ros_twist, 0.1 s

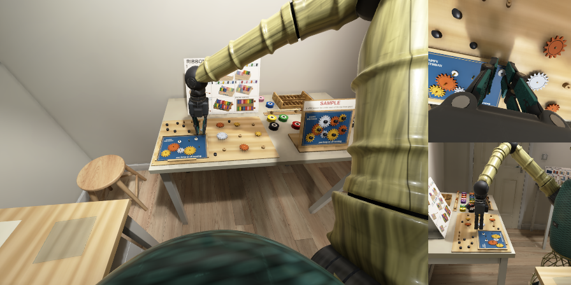R 683 -55 856, -1 0 -100, -20 -98 0, 18. Camera 130 -16 1300, 70 -13 -70, -19 -98 0

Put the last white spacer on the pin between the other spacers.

twist: {linear: {x: -0.071, y: 0.142, z: -0.003}, angular: {x: 0.01, y: -0.05, z: 0.54}}
gripper: {position: 0.019}
